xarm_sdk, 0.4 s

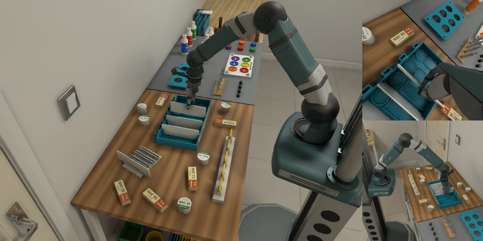R 571 -31 80, -13 58 -80, 21 -78 -59, 0, tips 17 49 121, 18 61 108, 6 44 74. Base. Camera 107 856 866, 37 -66 -65, -87 -49 -1
arm.set_servo_cartesian([571.1, -31.3, 79.8, -143.5, -1.3, 14.4])
arm.set_gripper_position(0)
arm.move_thumb(17.1, 49.3, 120.8)
arm.move_index(18.2, 61.1, 107.8)
arm.move_middle(6.5, 43.6, 73.9)
base.move(0.0, 0.0, 0.0)

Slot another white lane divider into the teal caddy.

arm.set_servo_cartesian([571.9, -30.2, 60.7, -142.7, 0.2, 14.4])
arm.move_thumb(19.1, 58.4, 116.5)
arm.move_index(18.5, 58.4, 107.4)
arm.move_middle(6.0, 43.7, 74.1)
base.move(-0.1, 0.0, 0.0)
